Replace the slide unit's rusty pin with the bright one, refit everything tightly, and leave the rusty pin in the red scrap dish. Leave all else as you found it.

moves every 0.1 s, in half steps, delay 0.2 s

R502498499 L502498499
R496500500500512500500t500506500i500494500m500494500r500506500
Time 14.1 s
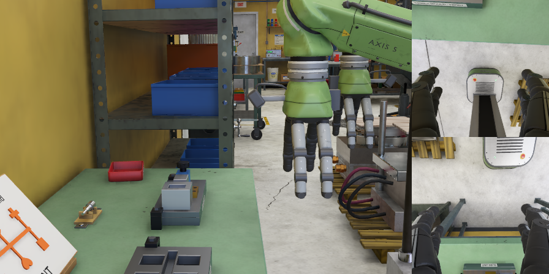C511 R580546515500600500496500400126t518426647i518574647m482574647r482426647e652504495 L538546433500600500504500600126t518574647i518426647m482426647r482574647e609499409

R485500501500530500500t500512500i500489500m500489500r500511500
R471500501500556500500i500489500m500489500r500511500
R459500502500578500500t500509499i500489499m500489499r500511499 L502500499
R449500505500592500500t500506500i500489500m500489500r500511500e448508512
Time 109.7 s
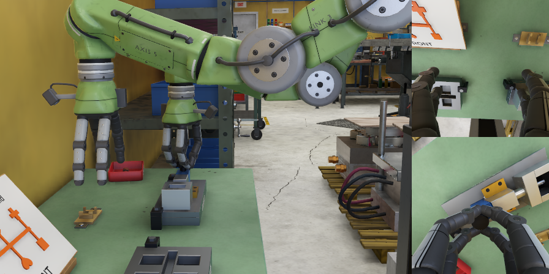C511 R485561521500600500433500425000t519496644i518506645m482505645r482495645e560517518 L453546454500600500503500600126t518574647i518426647m482426647r482574647e525501431

R502500499500608500500
R502500499500608500500
R502500499500610500500
R502500499500608500500
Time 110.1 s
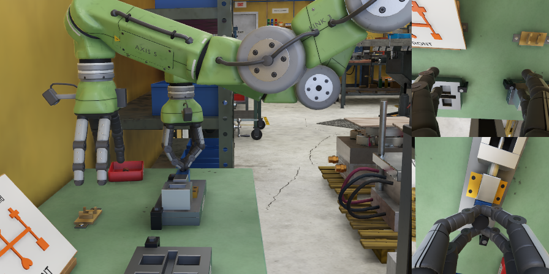C511 R485561522500600500400500497000t519497644i518506645m482505645r482495645e560519518 L453546454500600500503500600126t518574647i518426647m482426647r482574647e525501431

R502500499500604500500
R502500499499586498500
R502500499500564500500
R502500499500534500500
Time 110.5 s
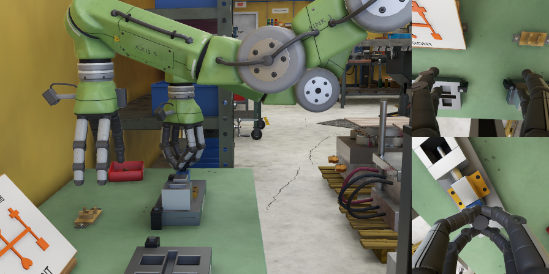C511 R486561522500600500424500565000t519497644i518506645m482505645r482495645e559520518 L453546454500600500503500600126t518574647i518426647m482426647r482574647e525501431

hold
hold
Rt499528481m500458466
Rt499519488i500469478m500468478r500531478
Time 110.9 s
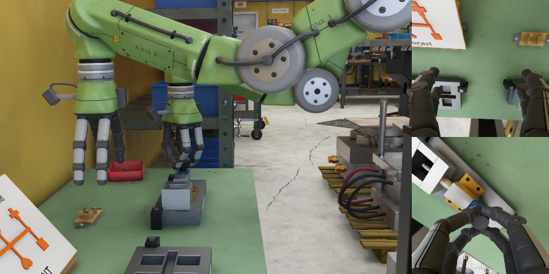C511 R486561522500600500435500576000t519496644i518506645m482505645r482495645e559520518 L453546454500600500503500600126t518574647i518426647m482426647r482574647e525501431

Rt499501497i500491494m500492494r500508494
R502500499500498500500t499488502i500509501m500510501r500490501
R504500498500478500500t499487502i500512501m500513501r500488501
R504498498498454501500t499488503i500513502m500514502r500488502
R502496499499424503500t499493502i500513503m500514503r500490502
R500498500501402502500t500498501r500497501
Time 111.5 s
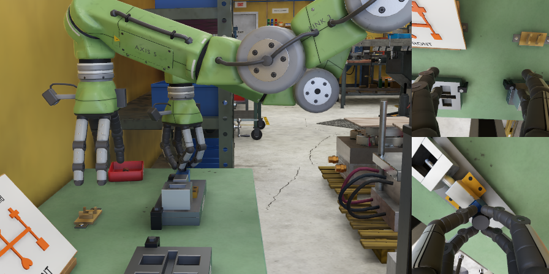C511 R486561521500600500423500564014t519484646i518514646m482513645r482485646e560520518 L453546454500600500503500600126t518574647i518426647m482426647r482574647e525501431

R500498500500394500500i500501500m500501500
R500498500500392500500t500501500m500498500
R502498499500392500500i500497499
R504498498500392500500m500498500
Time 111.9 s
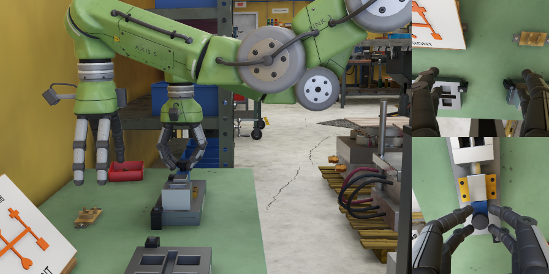C511 R485561522500600500400500494022t518482647i518520647m482520647r482482647e560519518 L453546454500600500503500600126t518574647i518426647m482426647r482574647e525501431

R504498498501392502500
R502498499501392502500
R502498499500390500500
R503498501500390500500
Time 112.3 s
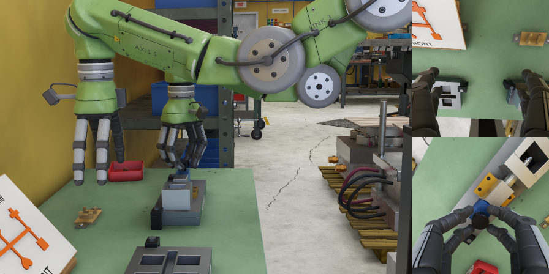C511 R486561521500600500435500424019t518483647i518518646m482518647r482482647e560517518 L453546454500600500503500600126t518574647i518426647m482426647r482574647e525501431

R503498501500392500500
R500498500500392500500
R502498499500392500500
R502498499500392500500
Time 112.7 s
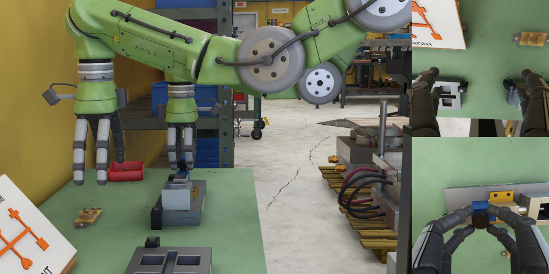C511 R486561522500600500511500401019t518483647i518518646m482518647r482482647e560515518 L453546454500600500503500600126t518574647i518426647m482426647r482574647e525501431

R502500499500392500500
R502500499499392503500
R504498498499392503500
R502498499500392500500
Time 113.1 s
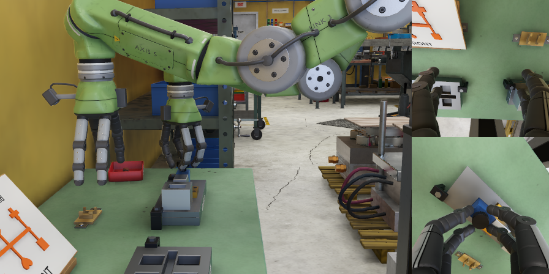C511 R486561522500600500579500439019t518483647i518518646m482518647r482482647e561513518 L453546454500600500503500600126t518574647i518426647m482426647r482574647e525501431

R502498499500390500500
R502498499500390500500
R502500499501392502500
R502498499499392503500
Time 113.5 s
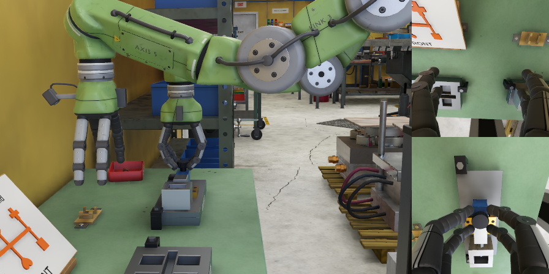C511 R486561522501600500599499515019t518483647i518518646m482518647r482482647e561510518 L453546454500600500503500600126t518574647i518426647m482426647r482574647e525501431

R502498499498392501500
R502498499500392500500
R502500499501392502500
R502498499501392502500
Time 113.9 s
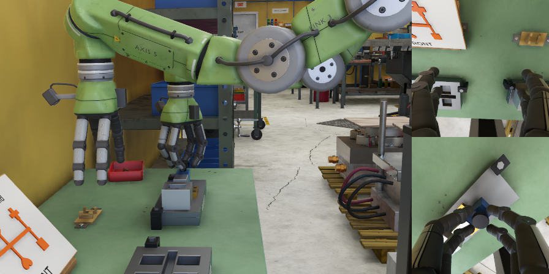C511 R486561521501600500558500582019t518483647i518518646m482518647r482482647e562508518 L453546454500600500503500600126t518574647i518426647m482426647r482574647e525501431

R504498500500392500500
R502498499500396500500
R502500499500414500500
R502500499500436500500
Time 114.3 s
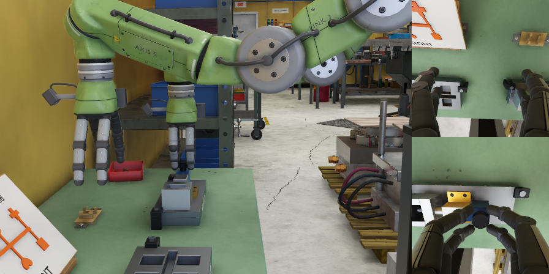C511 R486561521500600500482500598019t518483647i518518646m482518647r482482647e562505518 L453546454500600500503500600126t518574647i518426647m482426647r482574647e525501431

R502498499498466501500
hold
hold
hold
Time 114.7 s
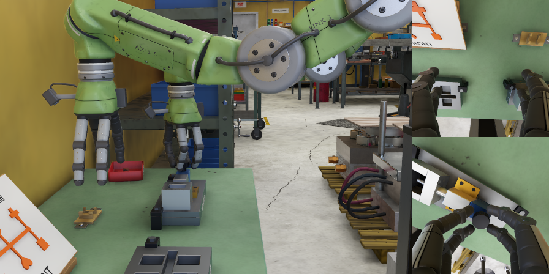C511 R486561521500600500454500589019t518483647i518518646m482518647r482482647e562504518 L453546454500600500503500600126t518574647i518426647m482426647r482574647e525501431

Rt500506500i500495500m500495500r500506500
hold
Rt500506500m500495500r500506500
Rt500506500i500495500m500494500r500506500
Rt500506500i500495500m500494500r500506500
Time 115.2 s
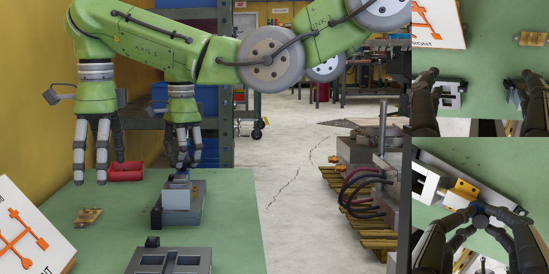C511 R486561521500600500454500589010t518488647i518514646m482514647r482487647e562504518 L453546454500600500503500600126t518574647i518426647m482426647r482574647e525501431

Rt500506499i500495500m500494499r500506499
Rt500505499i500495500m500494499r500506499
R503500501500504500500t500508496i500491496m500489495r500511495
R503500501500522500500t500521488i500473484m500472483r500528483
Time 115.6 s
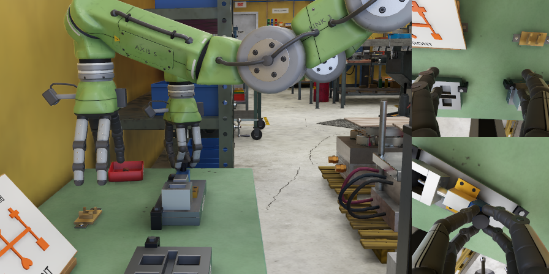C511 R486561521500600500454500589002t518492648i518510647m482510647r482491647e562504518 L453546454500600500503500600126t518574647i518426647m482426647r482574647e525501431

R502502499502546499500t500531478i500459469m500459468r500541468
R502500499502574499500t500533476i500457465m500457464r500543464
R502498499500596500500t499530478i500459467m500459467r500541466
R502500499500606500500t499526482i500462472m500463472r500538471
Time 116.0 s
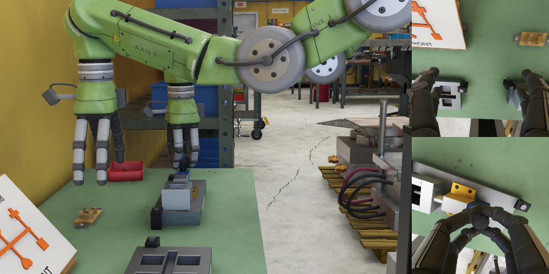C511 R486561521501600500485500599000t519497645i518507645m482505644r482496645e562505518 L453546454500600500503500600126t518574647i518426647m482426647r482574647e525501431

R502500499500608500500t499529480i500459468m500460468r500541467
R502500499500610500500t499529479
R503500501500610500500
R503500501502608499500
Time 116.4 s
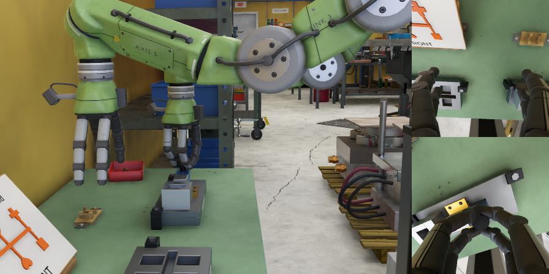C511 R485561521500600500561500580000t520497645i518507645m482505644r482496645e562508518 L453546454500600500503500600126t518574647i518426647m482426647r482574647e525501431

R502500499502608499500e497504499 Le498502501
R502500499500608500500
R503500501500608500500
R503500501500610500500
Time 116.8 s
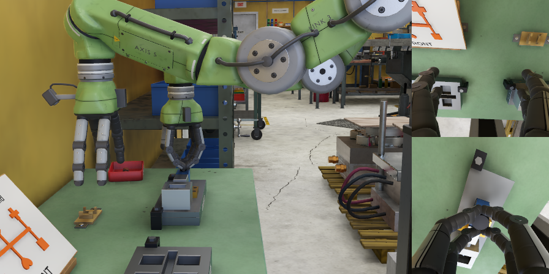C511 R485561521500600500599500512000t520497645i518507645m482505644r482496645e562510518 L453546454500600500503500600126t518574647i518426647m482426647r482574647e525501431

R503500501500610500500
R504500498500608500500
R504500498499608498500
R502500499499608498500
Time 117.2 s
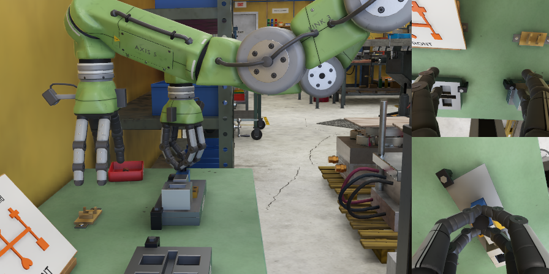C511 R485562521500600500577500436000t520497645i518507645m482505644r482496645e562512518 L453546454500600500503500600126t518574647i518426647m482426647r482574647e525501431

R504500498500610500500
R504500498500608500500
R504500498499608498500
R504500498499610498500
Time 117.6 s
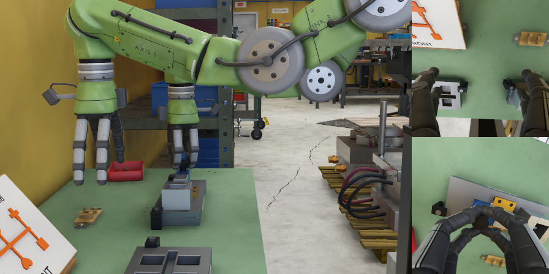C511 R485562522500600500507500400000t520497645i518507645m482505644r482496645e561515518 L453546454500600500503500600126t518574647i518426647m482426647r482574647e525501431

R504500498500610500500
R504500498500608500500
R502500499499608498500
R502500499499608498500
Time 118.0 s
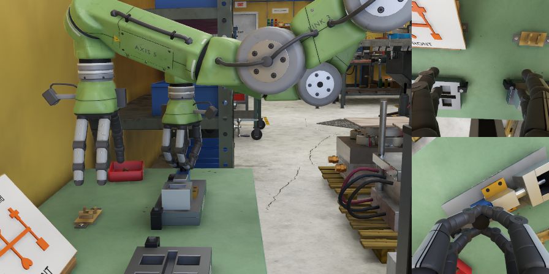C511 R485562522500600500433500426000t520497645i518507645m482505644r482496645e561517518 L453546454500600500503500600126t518574647i518426647m482426647r482574647e525501431

R502500499502608499500
R502500499502608499500
R502500499500608500500
R502500499500610500500
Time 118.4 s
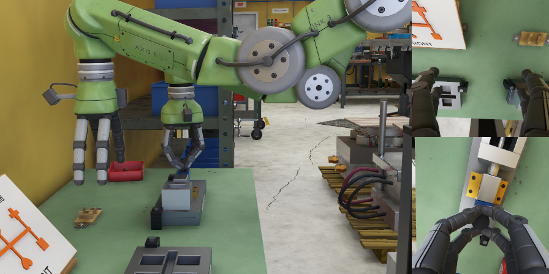C511 R486562522500600500400500497000t520497645i518507645m482505644r482496645e560518518 L453546454500600500503500600126t518574647i518426647m482426647r482574647e525501431

R502500499500606500500
R502500499500586500500
R502500499500562500500
R502500499500534500500
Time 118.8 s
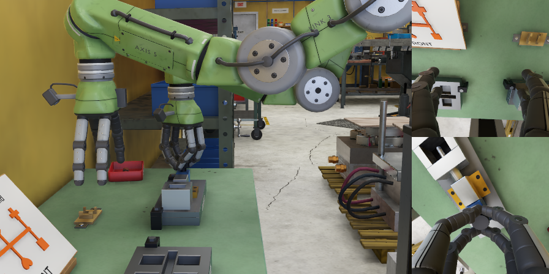C511 R486562522500600500424500565000t520497644i518507645m482505644r482496645e560520518 L453546454500600500503500600126t518574647i518426647m482426647r482574647e525501431

Rt499524484i500465475m500465475r500535474
Rt499523485i500466477m500466477r500534476
Rt499526482i500463472m500463472r500537471
Rt499527481i500461471m500461471r500539470
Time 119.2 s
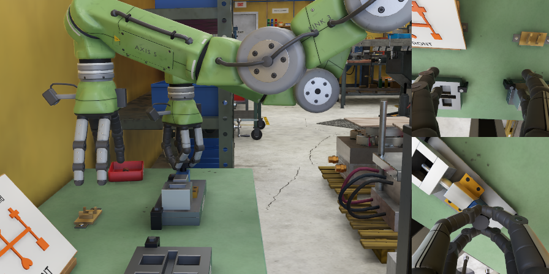C511 R486562522500600500435500576000t520497645i518507645m482505645r482496645e559520518 L453546454500600500503500600126t518574647i518426647m482426647r482574647e525501431

Rt499518488i500471481m500471481r500529480
Rt499500497i500492495m500493495r500507495
Rt499487501i500509501m500510501r500489501
R504500498500496500500t499486502i500511502m500512502r500487502
R504498498500478500500i500513503m500513503r500486503
R502498499501452502500t499494502i500513503m500512503
R502498499499424503500i500506501m500504501r500497500
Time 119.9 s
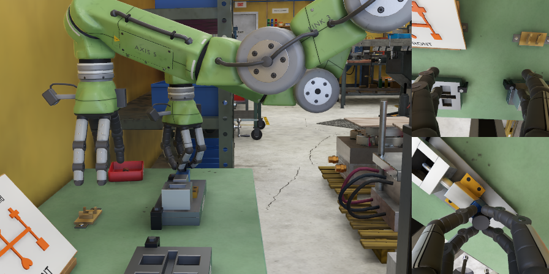C511 R486562521501600500430500572015t519484646i518515646m482515646r482485646e560520518 L453546454500600500503500600126t518574647i518426647m482426647r482574647e525501431

R502498499500404500500i500501500m500499500
R500496500500394500500i500498500m500498500
R500496500500392500500i500497500r500501500
R502498499500392500500
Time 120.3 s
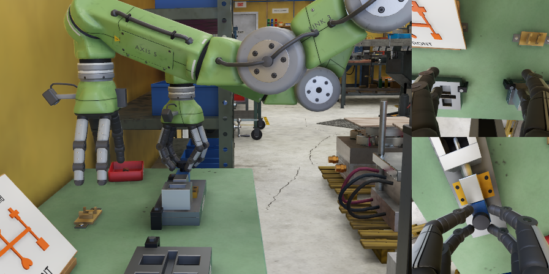C511 R486562521500600500401500514022t518482647i518520647m482518647r482482646e560519518 L453546454500600500503500600126t518574647i518426647m482426647r482574647e525501431

R502498499500390500500
R502498499500390500500
R502498499498392501500
R502498499498392501500
